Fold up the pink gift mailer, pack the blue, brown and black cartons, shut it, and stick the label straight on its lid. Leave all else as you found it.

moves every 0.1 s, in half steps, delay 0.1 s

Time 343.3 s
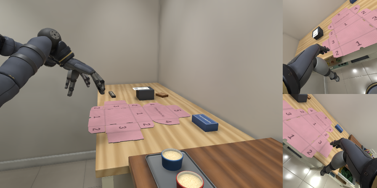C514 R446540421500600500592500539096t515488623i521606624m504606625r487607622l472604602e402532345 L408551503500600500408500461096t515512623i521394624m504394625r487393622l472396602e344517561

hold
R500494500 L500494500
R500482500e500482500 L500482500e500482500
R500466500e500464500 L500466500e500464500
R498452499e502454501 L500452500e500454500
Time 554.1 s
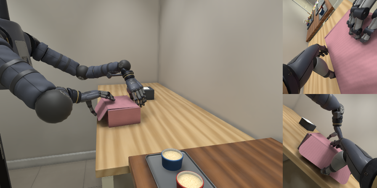C514 R450571472550581531569441543096t516492623i521606624m504606625r487607622l472603603e440538371 L492571486519598507462501592080t515501625i521406625m504405625r487405622l473405606e406536539

R515486505500500500500e511484504
R519478506
R521472507t499502500
R523466508t498503500
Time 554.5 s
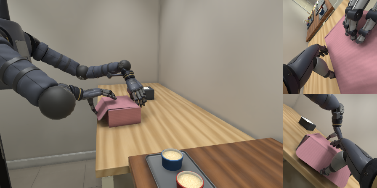C514 R453568473549582530570443543096t517489622i521606624m504606625r487607622l472603603e442534372 L492571486519598507462501592080t515501625i521406625m504405625r487405622l473405606e406536539

R525464508
R527462509t497503501 Li501500500
R527462507e516472503
R520476505t497503501
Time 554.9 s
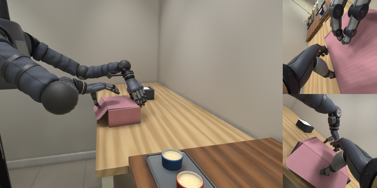C514 R458560474549582531570443543096t516488622i521606624m504606625r487607622l472603603e445530372 L492571486519598507462501592080t515501624i521406625m504405625r487405622l473405606e406536539

hold
Lt501499499
hold
Rt499504501
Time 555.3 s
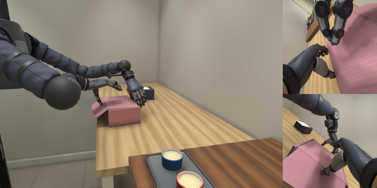C514 R459558475549582531570442543096t515489622i521606624m504606625r487607622l472603603e445529373 L492571486519598507462501592079t515499624i521406625m504405625r487405622l473405606e406536539

R492504497 Lt501501500
R470512490
R449524483
R440532477501500498500e479534495
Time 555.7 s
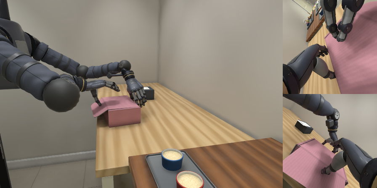C514 R453560473549582531570442543096t514493623i521606624m504606625r487607622l472603603e443532372 L492571486519598507462501592079t515500624i521406625m504405625r487405622l473405606e406536539

R448536480503500497500t501500500e479532495 Lt501501501
R464538488504500495500e482526496
R483538494 Li501501501
R500534500t501499500
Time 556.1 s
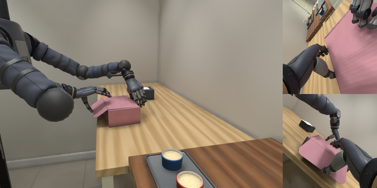C514 R445568470551580532568440542096t515493623i521606624m504606625r487607622l472603603e439538371 L492571486519598507462501592081t515502625i521405625m504405625r487405622l473405606e406536539

R513524505t501499500 Lt501500500i501501500
R523510508499500502500t500496500 Lt500495501i500503500m500501500
R528496510499500504500t500496500 Lt500488501i499506500m500503500
R527490509 Lt500483501i499508501m500505500
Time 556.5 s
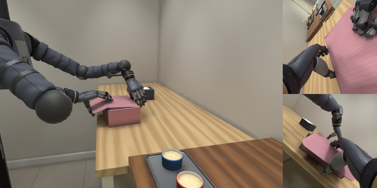C514 R449571471550580532569440542096t515486622i521606624m504607625r487607622l472603603e440538371 L492571486519598507462501592075t514498625i520408626m504406625r487405622l473405606e406536539

R527486509 Lt501487501
R528482510m499499501e515480505 Lt502496500i502503500m500501500
R525482506t499507503m499498501 Lt503503500i502500500m500498500
R518492504t498509503i500497501 Lt503506499i502498500
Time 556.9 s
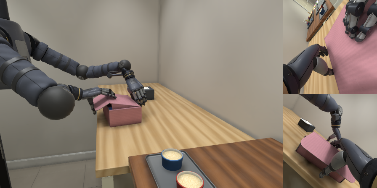C514 R453567473551580532568440542096t516481620i521608623m504609625r487607622l472603603e442535372 L493571486519598507461501592063t512489625i519411626m504409625r487405622l473405606e406536539

Rt498511504m500496501 Lt503507500i502497500m500498500
Rt498513504i500495502m500495501 Lt503507500
Rt497512504 Lt503507500i503498500m500499500
Rt497514504i500494502m500494501 Li503498500m500499500
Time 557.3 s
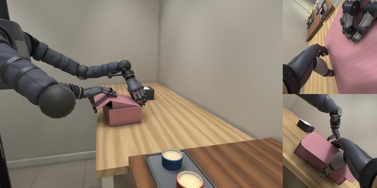C514 R453566473551579533568439541096t516482621i521609623m504609625r487607622l472603603e442535372 L493571486519598507461501592070t511494625i518409626m504407625r487405622l473405606e406536539

Rt498515504i500493502 Li503497500
Rt498515505i500492503m500493502 Lt504504500m500499500
Rm500492501
R513502505496500505500t500509503i499494502m500494501r500499500l500501500
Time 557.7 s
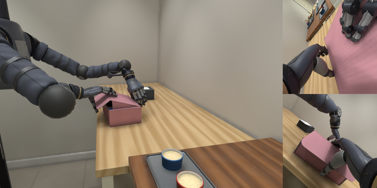C514 R453566473552579533567439541096t515488623i521609623m504610625r487608622l472603603e442535372 L493571486519598507461501592073t511496625i519408626m504406625r487405622l473405606e406536539

R522496510493502508500t498506502m500495501r500498500l500498501 Lt504501500i502500500
R532490513492502512500t497508502i500495502 Lt504498500i502501500m500501500
R535488514491502514500t499510503
R536484512492500512500
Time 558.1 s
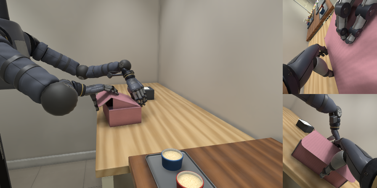C514 R457563475549582531570442542096t514483621i521610623m504609624r487607621l472601604e444532373 L493571486519598508461501592070t511493625i518409626m504407625r487405622l473405606e406536539

R532478511t501510504m500496501 Lt504502500i503499500
R527478509t500507502e516472508 Lt504503500
Rt499507502r500499500 Lt504504500i503498500m500499500
Rt499508503i500496501 Lt504504500
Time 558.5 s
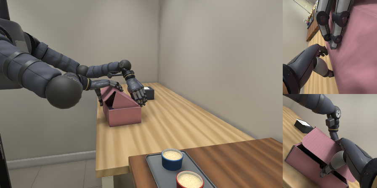C514 R461558476546584530571445543096t516483621i521608623m504605625r487606622l472601604e446528374 L493571486519598507461501592071t511495625i519409626m504407625r487405622l473405606e406536539

Rt499507503i500497501m500501500 Lt504504500
Rt498506502i500498500
Rt498498499i501501500m500487500r500490501l500491504 Lt504504500
Rt499508503m500484501r500489501 Li502498500
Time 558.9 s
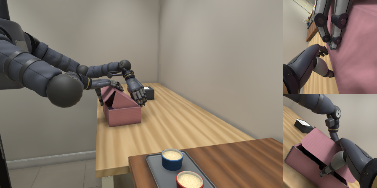C514 R461559476546584529572446543096t516484622i521606624m504603626r487603622l472599605e447528374 L493571486519598507461501592073t512496625i519409626m504406625r487405622l473405606e406536539

Rt502522503m500485500r500489501l500492504
Rt502525504m500482500r500491500
Rm500481500r500488500 Lt502500500
Rt498509500i500497501m500480499r500487500l501498501 Lt502499500i501500500
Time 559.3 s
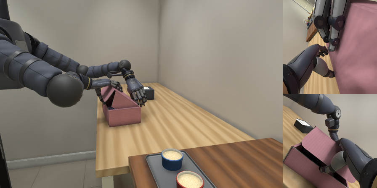C514 R462558476547583529571445544091t519497624i522608624m504599625r487596622l472592608e447527374 L492571486519598507462501592075t513498625i520408626m504406625r487405622l473405606e406536539

Rt496506500l501497501 Lt502498500m500501500
Rt495504500i501497501r501489500l502496501 Lt502500500
hold
R499506497i501500500l499502499 Lt501502500m500499500
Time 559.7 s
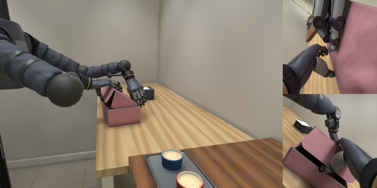C514 R462558477547583529571444544086t518498624i522602625m503595625r487592622l474587610e447527374 L492571486519598507462501592073t514496625i520408626m504407625r487405622l473405606e406536539

Rt497505500l498506498 Lt501502500i500499500
Rl497506498 Lt501502500
Rl498506498 Lt501502500
R499502496495502509500l499503499
R498490493490502516500t498505500l500501500 Lt501499500i501501500m500501500
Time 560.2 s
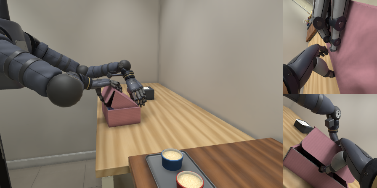C514 R462558476547583529571445544084t517499624i522602626m504595625r487592622l472591609e447527374 L492571486519598507462501592076t514498625i520407626m504406625r487405622l473405606e406536539

R504486495486502523500 Lt501496500i501502500
R514490503485502526500 Lt500502500i500499500m500499500l500501501
R519498506485500526500 Lm500499500
R519506506487500525500
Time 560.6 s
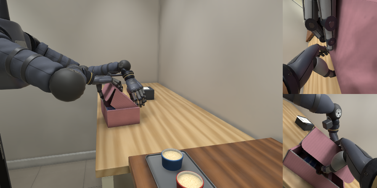C514 R463555476536591521578458547083t517499624i523602626m504593624r487590622l472591609e450521376 L492571486519598507462501592076t515498625i521407626m504406625r487405622l473405607e406536539

R515512505488500521500 Lt501502499i500499499l500499500
R509516503l501500500 Li501499499
hold
hold
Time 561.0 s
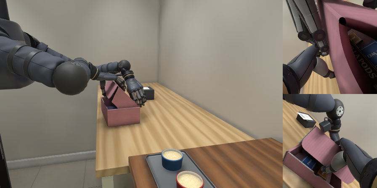C514 R465554477529594517580466549083t518499624i523602626m503593624r488590621l472591609e451519377 L492571486519598507462501592079t514500624i521406625m504406625r487405622l473406607e406536539

Lt501501500
R500514500498500506500 Lt501501500
R496512499502500494500e499504497
R492514497505500487500
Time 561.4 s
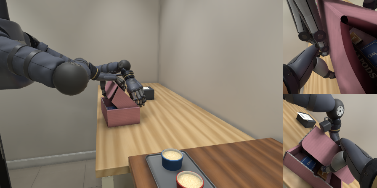C514 R465554477531593518580464549083t517499624i523602626m503592624r488589622l473591609e450520377 L492571486519598507462501592080t515501624i521406625m504406625r487405622l473406607e406536539

R491518497505500487500
R489520496506500489500
R491520497506500489500
R492518497503500492500
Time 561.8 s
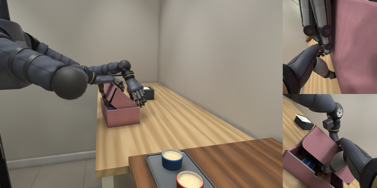C514 R464557477542588522574452547081t517500624i523602626m503591625r488588622l473591609e449524376 L492571486519598507462501592080t515501624i521405625m504406625r487405622l473406607e406536539

hold
R496508501499500502500
hold
R498508499
